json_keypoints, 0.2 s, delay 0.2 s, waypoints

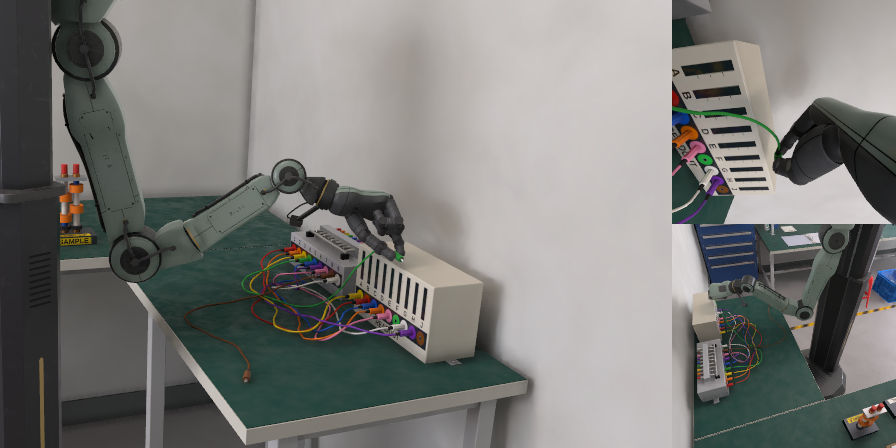R 470 -469 196, -6 -76 -64, 92 -30 26, 0, tips 19 43 148, 23 68 150, 8 54 76, -13 52 67. Base. Camera -918 -1265 663, 80 54 -26, 58 -81 8
{"arm": {"points": [477.3, -377.8, 273.0, 460.7, -466.4, 193.1, 479.1, -472.3, 198.3], "thumb": [18.7, 42.7, 148.4], "index": [22.8, 68.1, 150.2], "middle": [8.5, 54.3, 75.5], "ring": [-13.4, 51.6, 67.4]}, "base": [0.0, 0.0, 0.000]}

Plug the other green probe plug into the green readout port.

{"arm": {"points": [486.2, -380.3, 261.4, 470.7, -468.9, 181.3, 489.1, -474.7, 186.6], "thumb": [21.7, 49.7, 146.4], "index": [22.5, 63.1, 148.1], "middle": [8.4, 54.4, 75.5], "ring": [-13.4, 51.6, 67.3]}, "base": [0.1, 0.0, 0.000]}
